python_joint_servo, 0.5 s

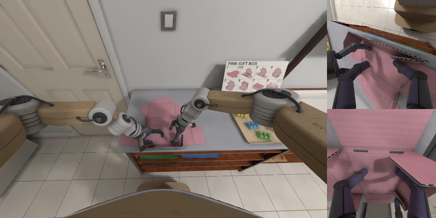R joints 76 11 -103 73 -54 1 -31, 406 -47 19, -1 35 -94, -100 -2 1, 66, tips 0 -41 146, 0 41 147. L joints 73 28 -99 108 -44 -20 84, 356 40 66, 16 -51 -84, -24 81 -54, 56, tips 0 36 146, 0 -37 146. Torso joints 559. Base. Head 0 49. Camera 94 0 606, 66 0 -75, 0 -100 0
right.servo_j([1.332, 0.193, -1.792, 1.273, -0.938, 0.026, -0.533])
right.gripper.move(0.066)
right.move_thumb(0.000, -0.041, 0.146)
right.move_index(0.000, 0.041, 0.147)
left.servo_j([1.276, 0.490, -1.723, 1.881, -0.763, -0.342, 1.460])
left.gripper.move(0.056)
left.move_thumb(0.000, 0.036, 0.146)
left.move_index(0.000, -0.037, 0.146)
torso.move(0.559)
base.move(0.000, 0.000, 0.000)
head.move(0.002, 0.850)

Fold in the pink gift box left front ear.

right.servo_j([1.312, 0.184, -1.805, 1.253, -0.920, 0.014, -0.543])
right.gripper.move(0.070)
right.move_thumb(0.000, -0.047, 0.146)
right.move_index(0.000, 0.039, 0.149)
left.servo_j([1.274, 0.493, -1.723, 1.880, -0.762, -0.341, 1.457])
left.gripper.move(0.058)
left.move_thumb(0.000, 0.038, 0.146)
left.move_index(0.000, -0.037, 0.147)
